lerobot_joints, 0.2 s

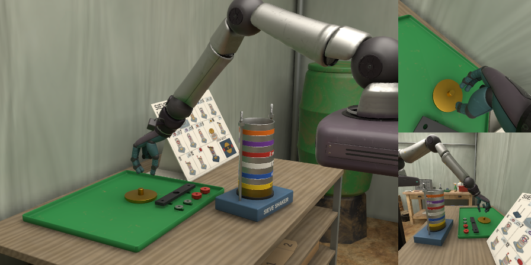R joints 11 73 -2 63 53 11 -60, 740 -102 100, 0 0 -100, 100 0 0, 31, tips 15 23 125, 24 70 126, 6 70 126, -10 40 66, -21 39 59. Torso joints 846. Base. Camera -113 1058 551, 48 -84 -23, -87 -50 0
{"j1.pos": 10.7, "j2.pos": 73.1, "j3.pos": -2.1, "j4.pos": 63.4, "j5.pos": 53.0, "j6.pos": 10.8, "j7.pos": -60.4, "grip.pos": 33, "thumb_x.pos": 14.8, "thumb_y.pos": 23.3, "thumb_z.pos": 124.8, "index_x.pos": 23.7, "index_y.pos": 69.7, "index_z.pos": 125.7, "middle_x.pos": 6.3, "middle_y.pos": 69.9, "middle_z.pos": 125.8, "ring_x.pos": -9.9, "ring_y.pos": 40.1, "ring_z.pos": 65.7, "little_x.pos": -21.0, "little_y.pos": 39.0, "little_z.pos": 59.3, "t1.pos": 845.6, "forward.pos": 0.0, "left.pos": 0.0, "turn_left.pos": 0.0}

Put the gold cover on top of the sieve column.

{"j1.pos": 7.3, "j2.pos": 79.7, "j3.pos": -7.1, "j4.pos": 55.8, "j5.pos": 56.1, "j6.pos": 12.5, "j7.pos": -58.0, "grip.pos": 32, "thumb_x.pos": 14.8, "thumb_y.pos": 23.5, "thumb_z.pos": 124.8, "index_x.pos": 23.7, "index_y.pos": 69.7, "index_z.pos": 125.7, "middle_x.pos": 6.3, "middle_y.pos": 69.8, "middle_z.pos": 125.8, "ring_x.pos": -9.9, "ring_y.pos": 40.1, "ring_z.pos": 65.6, "little_x.pos": -21.5, "little_y.pos": 39.0, "little_z.pos": 58.9, "t1.pos": 845.4, "forward.pos": -0.1, "left.pos": 0.1, "turn_left.pos": 0.0}
